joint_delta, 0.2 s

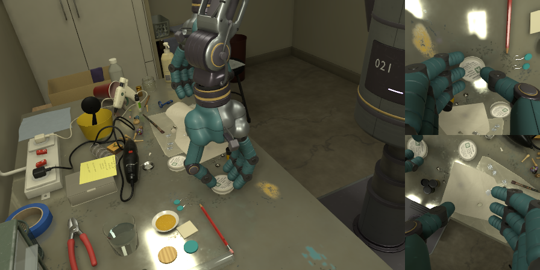R joints 1 40 -24 124 -114 -6 157, 579 -318 175, 21 11 -97, 48 -88 1, 78, tips 0 -55 232, 37 51 235, 0 51 235, -37 51 235. L joints -46 84 -42 91 53 34 160, 643 -67 44, -2 0 -100, 100 -9 -2, 32, tips 0 32 232, 37 -29 235, 0 -29 235, -37 -29 234. Torso joints 243. Camera 899 535 610, -28 -79 -55, -91 40 -10

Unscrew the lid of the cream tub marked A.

R499499499501500500500501t500500500i500500500m500500500r500500500 L496492506516507481493539t500519500i500487500m500475503r500487500
